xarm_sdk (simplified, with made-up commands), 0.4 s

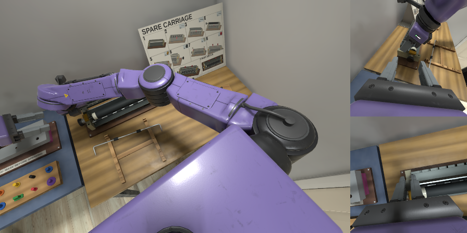R 620 94 908, 40 -5 -92, -12 -99 0, 16. L 593 218 971, 5 -87 -50, -100 -5 -1, 56. Base. Head -36 63. Camera 97 -38 1497, 37 -27 -89, -59 -81 0
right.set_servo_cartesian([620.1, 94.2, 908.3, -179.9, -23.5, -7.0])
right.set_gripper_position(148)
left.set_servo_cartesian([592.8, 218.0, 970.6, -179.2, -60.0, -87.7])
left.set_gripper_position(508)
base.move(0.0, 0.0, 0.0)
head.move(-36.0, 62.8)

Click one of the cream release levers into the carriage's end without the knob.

right.set_servo_cartesian([620.3, 94.5, 909.0, -180.1, -23.0, -6.9])
right.set_gripper_position(0)
left.set_servo_cartesian([595.5, 218.5, 969.2, -179.6, -60.1, -87.3])
